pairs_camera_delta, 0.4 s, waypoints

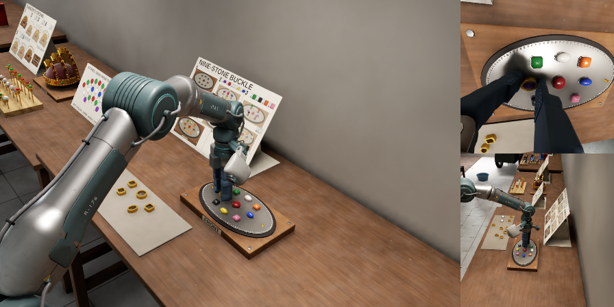R -13 122 1179, -1 91 41, 45 37 -81, 29. Base. Camera 785, 7 -84 -54

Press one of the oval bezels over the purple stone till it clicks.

position x=+1 y=-4 z=-3 rotation rx=+0.3 ry=+0.3 rz=-0.3 grip=+15 | base forward=+0 left=+0 turn_left=+0.0
